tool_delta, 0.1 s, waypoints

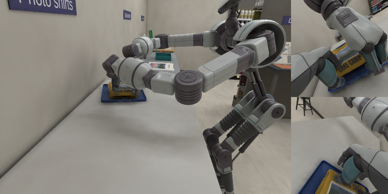R -58 413 1215, -4 99 17, 18 17 -97, 36, tips 21 30 153, 30 86 154, 6 86 154. L -177 415 1197, -3 99 17, 18 17 -97, 35, tips 21 -30 153, 29 -86 154, 6 -86 154. Base. Camera 494, 1 36 93, 100 -3 0

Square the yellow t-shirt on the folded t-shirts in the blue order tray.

R500507499496500500501t500500500i500500500m500500500 L500507499499500500501t500501500i500500500m500499500 B500501500
